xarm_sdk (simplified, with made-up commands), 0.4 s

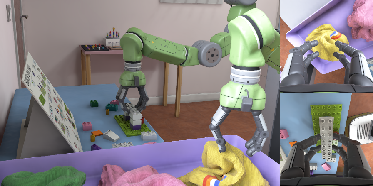R 510 -272 67, 0 0 -100, -98 21 0, 25, tips 18 -19 146, 18 21 146, -18 21 146, -18 -20 145. L 539 245 150, 0 0 -100, 71 -71 0, 42, tips 18 29 147, 18 -29 147, -18 -29 147, -18 29 147. Base. Camera 1063 673 460, -50 -81 -29, -85 52 3
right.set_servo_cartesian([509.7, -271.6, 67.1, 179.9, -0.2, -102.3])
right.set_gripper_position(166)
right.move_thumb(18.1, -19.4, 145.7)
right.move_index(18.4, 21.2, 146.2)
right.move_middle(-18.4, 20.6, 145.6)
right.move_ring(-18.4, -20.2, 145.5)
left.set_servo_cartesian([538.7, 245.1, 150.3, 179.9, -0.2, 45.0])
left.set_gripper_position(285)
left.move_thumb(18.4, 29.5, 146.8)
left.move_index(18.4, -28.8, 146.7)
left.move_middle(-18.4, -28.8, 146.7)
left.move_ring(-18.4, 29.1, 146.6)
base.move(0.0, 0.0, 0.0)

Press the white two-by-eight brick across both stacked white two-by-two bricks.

right.set_servo_cartesian([504.0, -270.0, 45.5, 179.6, -0.1, -102.3])
right.set_gripper_position(67)
right.move_thumb(18.1, 8.5, 131.8)
right.move_index(18.4, -20.1, 122.1)
right.move_middle(-18.4, -18.6, 123.6)
right.move_ring(-18.4, 18.7, 123.5)
left.set_servo_cartesian([538.5, 245.7, 150.3, 179.9, -0.2, 45.0])
left.set_gripper_position(283)
left.move_thumb(18.4, 29.9, 146.8)
left.move_index(18.4, -28.6, 146.8)
left.move_middle(-18.4, -28.6, 146.8)
left.move_ring(-18.4, 28.6, 146.8)
base.move(0.1, 0.1, 0.0)
